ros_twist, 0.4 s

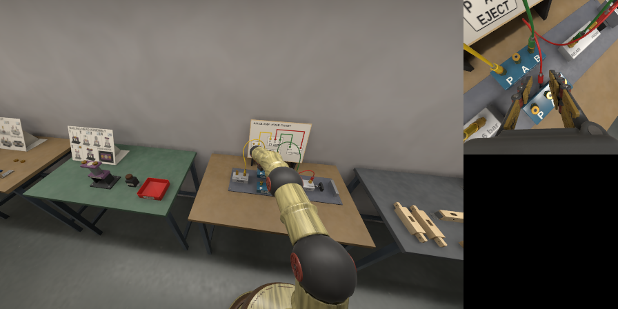R 807 -36 126, 20 -45 -87, -69 -69 19, 40. Base. Camera 64 196 961, 74 4 -67, 5 -100 0

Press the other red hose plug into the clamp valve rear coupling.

twist: {linear: {x: 0.006, y: -0.002, z: -0.069}, angular: {x: -0.18, y: 0.03, z: -0.30}}
gripper: {position: 0.025}
cmd_vel: {linear: {x: 0.000, y: 0.000}, angular: {z: 0.000}}
